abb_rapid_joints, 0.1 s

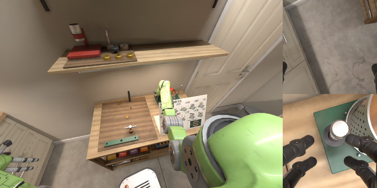R joints 22 16 37 47 152 89 -115, 655 -438 975, 39 -20 -90, -40 -92 3, 42, tips 18 -29 146, 18 29 146, -18 29 146, -18 -28 146. L joints 50 -5 63 65 136 140 139, 422 539 1076, 27 6 -96, -49 -85 -19, 126, tips 18 74 147, 18 -74 147, -18 -74 147, -18 74 147. Torso joints 828. Base. Head -21 46. Camera 110 -29 1676, 65 -25 -72, -36 -93 0
T_ROB_R: MoveAbsJ [22.0,16.3,37.0,47.4,151.8,88.9,-114.6], vmax, fine, tool0;
T_ROB_R: g_MoveTo 42.5;
T_ROB_R: Set_thumb [18.1,-29.1,146.2];
T_ROB_R: Set_index [18.4,29.4,146.0];
T_ROB_R: Set_middle [-18.4,28.8,146.2];
T_ROB_R: Set_ring [-18.4,-28.4,146.1];
T_ROB_L: MoveAbsJ [50.2,-5.1,62.5,64.8,136.2,139.9,139.4], vmax, fine, tool0;
T_ROB_L: g_MoveTo 126.1;
T_ROB_L: Set_thumb [18.4,74.0,146.6];
T_ROB_L: Set_index [18.4,-74.1,146.5];
T_ROB_L: Set_middle [-18.4,-74.1,146.5];
T_ROB_L: Set_ring [-18.4,74.1,146.5];
Set_torso [828.5];
Set_base [0.0,0.0,0.0];
Set_head [-21.0,46.0];

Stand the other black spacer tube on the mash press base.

T_ROB_R: MoveAbsJ [21.6,10.9,43.4,52.0,148.5,96.3,-117.5], vmax, fine, tool0;
T_ROB_R: g_MoveTo 42.6;
T_ROB_R: Set_thumb [18.1,-29.7,146.1];
T_ROB_R: Set_index [18.4,29.7,145.9];
T_ROB_R: Set_middle [-18.4,28.9,146.1];
T_ROB_R: Set_ring [-18.4,-28.6,146.1];
